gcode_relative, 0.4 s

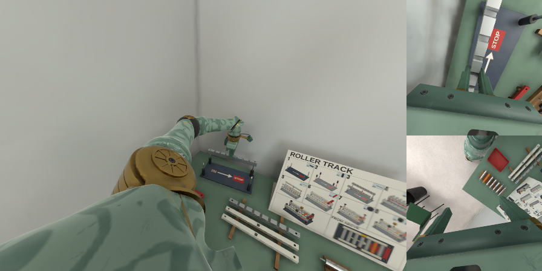R 379 -160 1356, 0 0 -100, 0 100 0, 110. L 429 620 918, 1 0 -100, -67 -74 0, 18. Base. Head 72 32. Camera 79 86 1443, 27 81 -53, 95 -31 0

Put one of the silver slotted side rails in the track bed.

T2 G91 G1 X-0.3 Y-0.3 Z-34.3 A0.0 B0.0 C0.0 S0.0
